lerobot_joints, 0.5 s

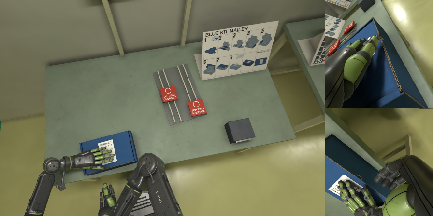R joints 70 -1 -111 128 27 -114 -56, 320 25 954, 98 6 -18, -18 0 -98, 46, tips 15 16 124, 22 77 126, 4 77 125, -13 77 122, -27 80 110. L joints 34 29 -41 80 89 -71 -71, 458 83 839, 0 -25 -97, 4 97 -25, 30, tips 56 -104 74, 27 -143 97, 5 -155 100, -18 -145 97, -40 -123 85. Torso joints 476. Base. Camera 275 -224 1945, 32 -9 -94, -28 -96 0
{"right_j1.pos": 69.6, "right_j2.pos": -1.0, "right_j3.pos": -111.3, "right_j4.pos": 128.3, "right_j5.pos": 26.7, "right_j6.pos": -113.6, "right_j7.pos": -56.0, "right_grip.pos": 47, "right_thumb_x.pos": 15.2, "right_thumb_y.pos": 16.5, "right_thumb_z.pos": 124.2, "right_index_x.pos": 21.6, "right_index_y.pos": 77.1, "right_index_z.pos": 125.9, "right_middle_x.pos": 3.5, "right_middle_y.pos": 76.9, "right_middle_z.pos": 125.2, "right_ring_x.pos": -12.8, "right_ring_y.pos": 77.5, "right_ring_z.pos": 121.9, "right_little_x.pos": -27.4, "right_little_y.pos": 79.7, "right_little_z.pos": 109.5, "left_j1.pos": 34.0, "left_j2.pos": 28.8, "left_j3.pos": -40.6, "left_j4.pos": 80.4, "left_j5.pos": 89.3, "left_j6.pos": -70.8, "left_j7.pos": -71.4, "left_grip.pos": 31, "left_thumb_x.pos": 55.6, "left_thumb_y.pos": -104.2, "left_thumb_z.pos": 74.0, "left_index_x.pos": 26.7, "left_index_y.pos": -143.4, "left_index_z.pos": 96.7, "left_middle_x.pos": 4.6, "left_middle_y.pos": -154.6, "left_middle_z.pos": 100.0, "left_ring_x.pos": -17.8, "left_ring_y.pos": -145.2, "left_ring_z.pos": 97.0, "left_little_x.pos": -40.4, "left_little_y.pos": -123.1, "left_little_z.pos": 84.9, "t1.pos": 476.1, "forward.pos": 0.0, "left.pos": 0.0, "turn_left.pos": 0.0}

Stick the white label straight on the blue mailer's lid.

{"right_j1.pos": 69.5, "right_j2.pos": -1.1, "right_j3.pos": -111.3, "right_j4.pos": 128.3, "right_j5.pos": 26.7, "right_j6.pos": -113.7, "right_j7.pos": -55.9, "right_grip.pos": 48, "right_thumb_x.pos": 15.3, "right_thumb_y.pos": 16.5, "right_thumb_z.pos": 124.2, "right_index_x.pos": 21.0, "right_index_y.pos": 77.4, "right_index_z.pos": 125.4, "right_middle_x.pos": 3.6, "right_middle_y.pos": 77.0, "right_middle_z.pos": 125.2, "right_ring_x.pos": -12.7, "right_ring_y.pos": 77.5, "right_ring_z.pos": 121.9, "right_little_x.pos": -27.3, "right_little_y.pos": 79.9, "right_little_z.pos": 109.5, "left_j1.pos": 33.9, "left_j2.pos": 29.5, "left_j3.pos": -39.2, "left_j4.pos": 81.9, "left_j5.pos": 91.0, "left_j6.pos": -71.5, "left_j7.pos": -71.0, "left_grip.pos": 30, "left_thumb_x.pos": 55.7, "left_thumb_y.pos": -104.7, "left_thumb_z.pos": 74.2, "left_index_x.pos": 26.0, "left_index_y.pos": -143.6, "left_index_z.pos": 96.8, "left_middle_x.pos": 4.7, "left_middle_y.pos": -154.1, "left_middle_z.pos": 101.4, "left_ring_x.pos": -17.7, "left_ring_y.pos": -144.4, "left_ring_z.pos": 97.9, "left_little_x.pos": -40.6, "left_little_y.pos": -124.0, "left_little_z.pos": 84.3, "t1.pos": 476.0, "forward.pos": 0.1, "left.pos": 0.0, "turn_left.pos": 0.0}
